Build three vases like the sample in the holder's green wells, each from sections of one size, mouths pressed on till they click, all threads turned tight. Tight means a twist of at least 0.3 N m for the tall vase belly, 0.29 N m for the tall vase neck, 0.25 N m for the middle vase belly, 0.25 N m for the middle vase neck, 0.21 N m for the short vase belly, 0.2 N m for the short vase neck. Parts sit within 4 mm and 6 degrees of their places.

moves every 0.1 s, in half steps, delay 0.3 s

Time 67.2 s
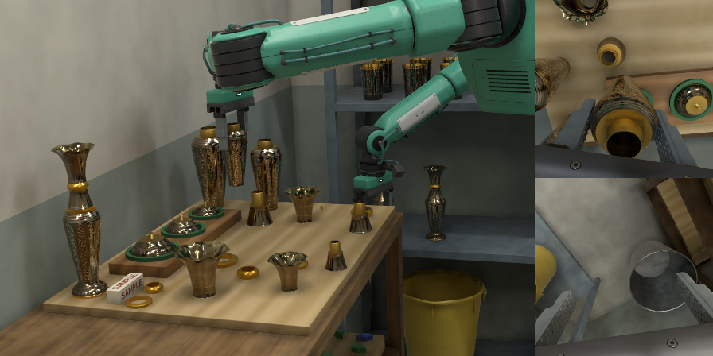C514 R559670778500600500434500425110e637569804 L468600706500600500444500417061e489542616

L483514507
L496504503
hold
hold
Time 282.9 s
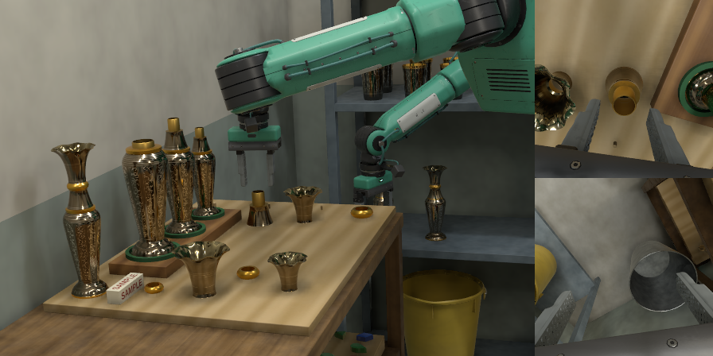C514 R559670778500600500434500425110e637569804 L485623708500600499402500519051e491552617

L502526500
L502512500
hold
hold
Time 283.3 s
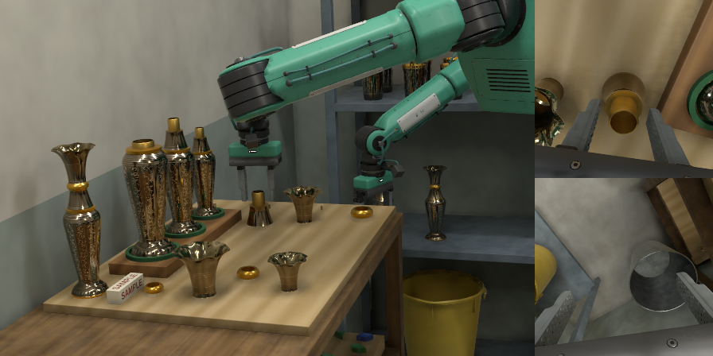C514 R559670778500600500434500425110e637569804 L485631708500600499402500519051e492555618

hold
L502498500500500500460
L502498500500500500460
L502498500500500500460
L502498498500500500471
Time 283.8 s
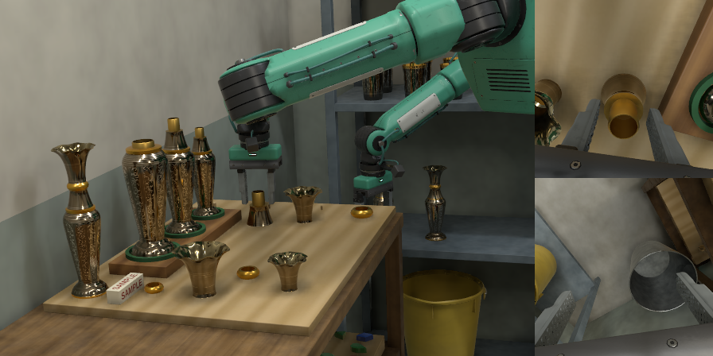C514 R559670778500600500434500425110e637569804 L485632708499600499402500519048e492556618

hold
hold
L502490500
L502476500
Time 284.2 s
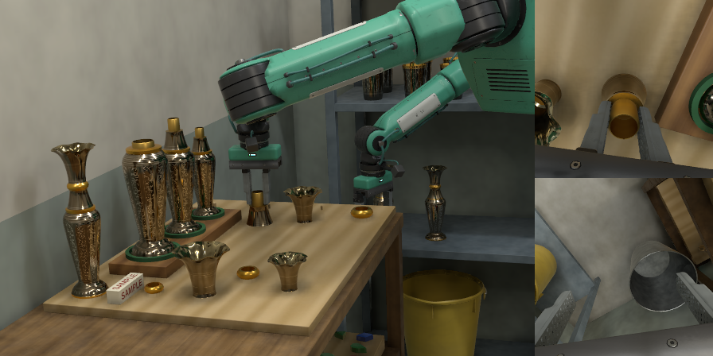C514 R559670778500600500434500425110e637569804 L485632708500600499402500519028e492556618

L502454500e494478501
L502432498500496502500e493468493
L502416487500488502500e494466487
L499410474500478500500e497468470
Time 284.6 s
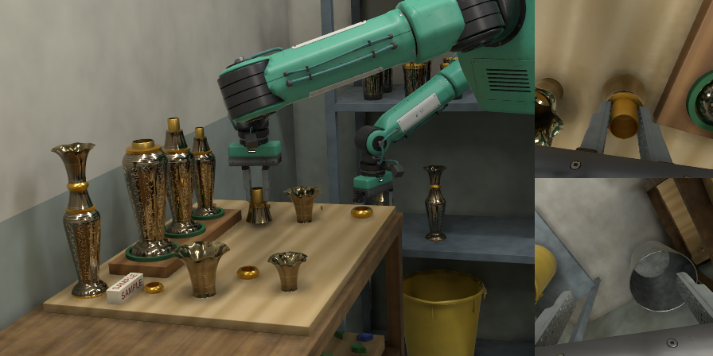C514 R559670778500600500434500425110e637569804 L485628708500600499402500519028e491553617

L492414459500468498500e499466462
L487424450500464500500
L484432444500464500500
L481438440500464500500
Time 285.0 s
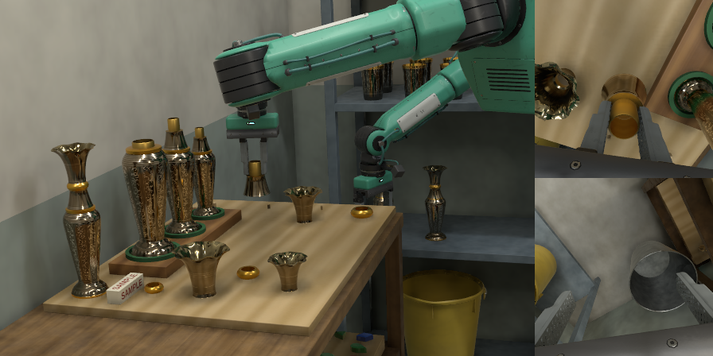C514 R559670778500600500434500425110e637569804 L484610702499600500400499504028e491546610

L475440440500462500500
L473442440498462500500
L469444439498464500500
L467446441500464500500
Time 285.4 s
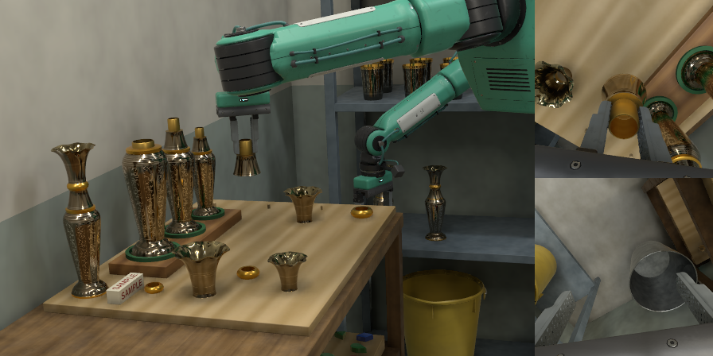C514 R559670778500600500434500425110e637569804 L480596690499600500403499476028e493540598

L463444442500462500500
L463446440500462500500
L459448442500464500500
L455448443498464500500
